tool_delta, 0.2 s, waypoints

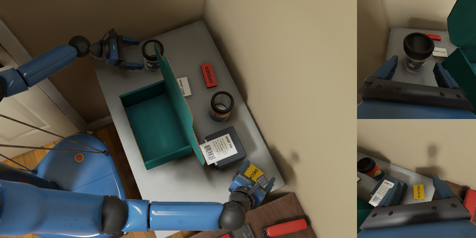R 255 1110 181, 50 62 61, 81 -7 -59, 81. L -147 1201 646, 84 52 15, 17 0 -99, 94. Base. Camera 1301, 0 95 31, 100 0 0

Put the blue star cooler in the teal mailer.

R501500502500501510500 L500500500500500500500
